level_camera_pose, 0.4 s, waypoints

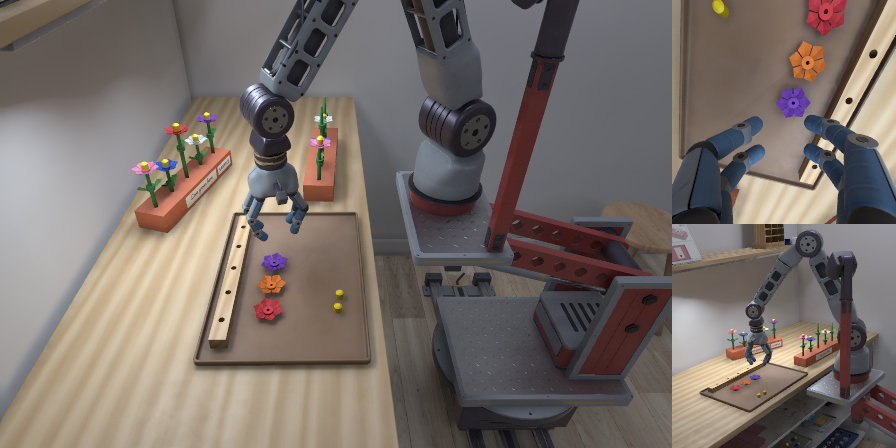R -116 569 742, 0 100 2, -94 0 -34, 45, tips 18 -31 146, 18 31 147, -18 31 147, -18 -31 146. Base. Camera 658, 1 60 80, 100 -1 0
R471642435500600502406500466045t500500500i500500500m500500500r500500500 B500500500

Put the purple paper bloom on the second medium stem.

R469651428500600500407500463046t500501501i500500499
